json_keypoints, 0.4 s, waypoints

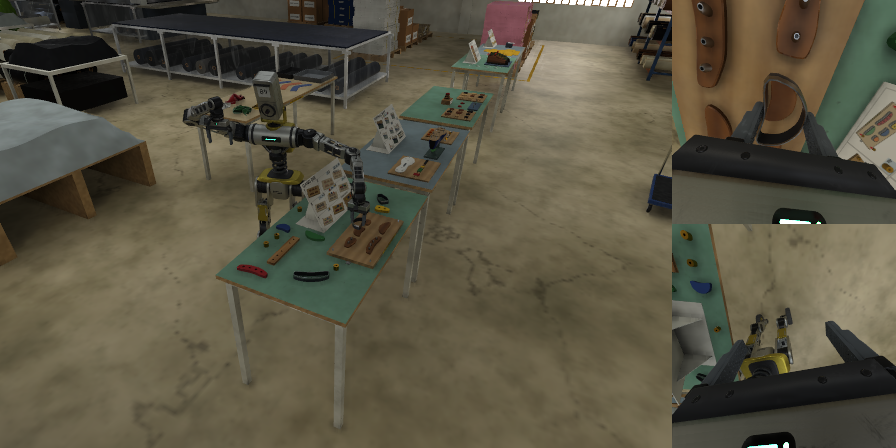R 346 -204 452, 0 0 -100, 0 -100 0, 110. L 438 575 88, 1 0 -100, -28 -96 0, 55. Base. Camera 2340 787 1313, -83 -14 -54, -18 98 1
{"right": {"points": [345.2, -203.4, 571.8, 345.5, -138.6, 451.7, 345.6, -268.6, 451.9]}, "left": {"points": [436.7, 575.5, 208.4, 427.1, 539.4, 88.4, 448.0, 611.6, 88.5]}, "base": [0.0, 0.0, 0.000]}

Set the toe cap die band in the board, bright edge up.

{"right": {"points": [347.4, -205.7, 570.5, 347.5, -140.6, 450.5, 347.5, -270.6, 450.4]}, "left": {"points": [440.1, 572.2, 208.5, 431.3, 541.1, 88.4, 449.6, 603.7, 88.5]}, "base": [-3.9, -0.7, 0.011]}
